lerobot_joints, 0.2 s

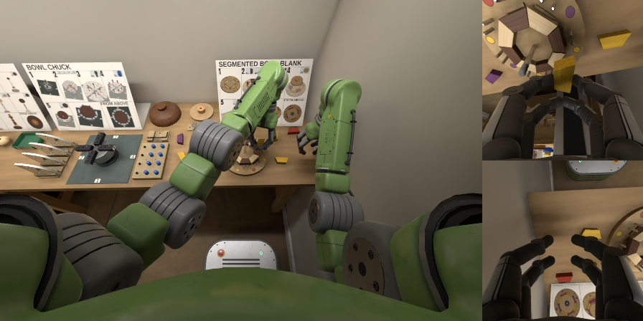R joints 9 -19 90 45 113 156 14, 482 -265 135, 0 0 -100, 0 100 0, 25, tips 18 -20 147, 18 21 146, -18 20 147, -18 -20 147. L joints -30 44 43 6 117 158 -144, 498 -74 129, -39 11 -91, -28 -96 0, 20, tips 18 18 146, 18 -18 146, -18 -6 142, -18 6 142. Torso joints 682. Base. Head 0 60. Camera 99 -2 712, 49 0 -87, 0 -100 0
{"right_j1.pos": 9.3, "right_j2.pos": -19.2, "right_j3.pos": 89.7, "right_j4.pos": 45.2, "right_j5.pos": 113.1, "right_j6.pos": 155.9, "right_j7.pos": 13.9, "right_grip.pos": 20, "right_thumb_x.pos": 18.2, "right_thumb_y.pos": -20.4, "right_thumb_z.pos": 146.7, "right_index_x.pos": 18.4, "right_index_y.pos": 20.7, "right_index_z.pos": 146.2, "right_middle_x.pos": -18.4, "right_middle_y.pos": 20.5, "right_middle_z.pos": 146.5, "right_ring_x.pos": -18.4, "right_ring_y.pos": -20.5, "right_ring_z.pos": 146.5, "left_j1.pos": -30.0, "left_j2.pos": 44.3, "left_j3.pos": 43.2, "left_j4.pos": 6.2, "left_j5.pos": 117.4, "left_j6.pos": 158.4, "left_j7.pos": -143.5, "left_grip.pos": 16, "left_thumb_x.pos": 18.3, "left_thumb_y.pos": 18.3, "left_thumb_z.pos": 146.3, "left_index_x.pos": 18.4, "left_index_y.pos": -17.7, "left_index_z.pos": 146.1, "left_middle_x.pos": -18.4, "left_middle_y.pos": -5.7, "left_middle_z.pos": 141.9, "left_ring_x.pos": -18.4, "left_ring_y.pos": 5.7, "left_ring_z.pos": 142.0, "t1.pos": 682.2, "forward.pos": 0.0, "left.pos": 0.0, "turn_left.pos": 0.0, "pan.pos": 0.0, "tilt.pos": 60.2}

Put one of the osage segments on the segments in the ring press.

{"right_j1.pos": 9.3, "right_j2.pos": -19.1, "right_j3.pos": 89.7, "right_j4.pos": 45.2, "right_j5.pos": 113.1, "right_j6.pos": 155.9, "right_j7.pos": 13.9, "right_grip.pos": 20, "right_thumb_x.pos": 18.3, "right_thumb_y.pos": -21.1, "right_thumb_z.pos": 146.7, "right_index_x.pos": 18.4, "right_index_y.pos": 20.1, "right_index_z.pos": 146.0, "right_middle_x.pos": -18.4, "right_middle_y.pos": 20.8, "right_middle_z.pos": 146.6, "right_ring_x.pos": -18.4, "right_ring_y.pos": -20.1, "right_ring_z.pos": 145.9, "left_j1.pos": -30.9, "left_j2.pos": 43.3, "left_j3.pos": 37.7, "left_j4.pos": 11.1, "left_j5.pos": 120.2, "left_j6.pos": 154.3, "left_j7.pos": -143.5, "left_grip.pos": 4, "left_thumb_x.pos": 18.3, "left_thumb_y.pos": 1.2, "left_thumb_z.pos": 139.4, "left_index_x.pos": 18.4, "left_index_y.pos": 5.1, "left_index_z.pos": 136.4, "left_middle_x.pos": -18.4, "left_middle_y.pos": 3.8, "left_middle_z.pos": 137.5, "left_ring_x.pos": -18.4, "left_ring_y.pos": -3.8, "left_ring_z.pos": 137.5, "t1.pos": 682.1, "forward.pos": 0.0, "left.pos": 0.2, "turn_left.pos": 0.0, "pan.pos": 0.0, "tilt.pos": 60.2}
